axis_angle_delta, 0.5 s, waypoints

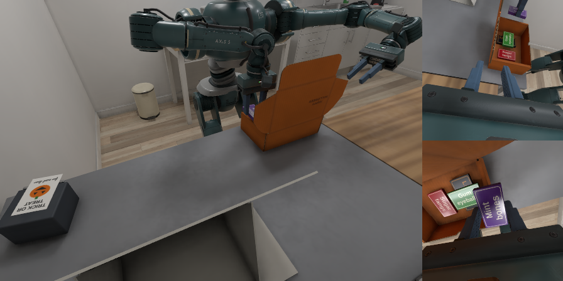R 401 -135 127, -1 -1 -100, -10 -100 1, 44. L 490 203 197, -1 -82 -57, -100 2 -1, 34. Base. Camera 903 -503 489, -72 30 -63, 42 91 -5

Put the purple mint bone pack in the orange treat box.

right position: 1.1 15.8 -2.1; rotation: 0.01 -0.10 0.99 4.7; gripper: 3.4
left position: 0.0 0.0 0.0
base: 0.0 0.0 0.0
